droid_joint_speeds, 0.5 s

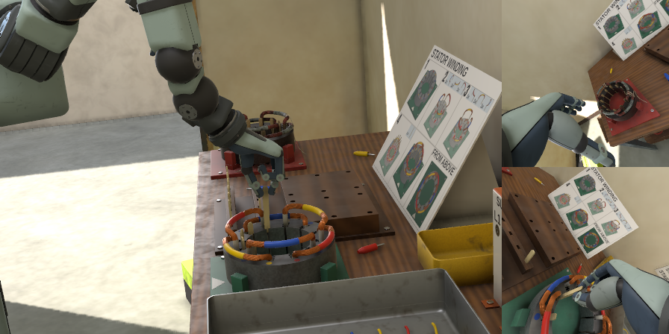R joints 144 29 -37 133 -28 25 -46, 380 -379 141, 1 2 -100, 100 -10 1, 0, tips 12 31 104, 13 50 106, 6 36 61, -8 34 54. L joints 169 -12 -20 139 -23 4 -6, 424 234 298, 1 0 -100, -100 0 -1, 81, tips 13 10 103, 18 -89 104, 3 -89 105, -11 -90 102. Torso joints 782. Base. Camera -48 -1507 574, 32 89 -31, 92 -37 -10

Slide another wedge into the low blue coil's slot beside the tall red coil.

[-0.09, 0.16, 0.02, -0.01, -0.10, 0.13, -0.18, 1.00, 0.000, 0.000, 0.000, 0.000, 0.000, 0.000, 0.000, 0.000, 0.000, 0.000, 0.000, 0.000, 0.00, 0.00, 0.00, 0.00, 0.00, 0.00, 0.00, 0.00, 0.000, 0.000, 0.000, 0.000, 0.000, 0.000, 0.000, 0.000, 0.000, 0.000, 0.000, 0.000, 0.000, 0.000, 0.000, 0.000]
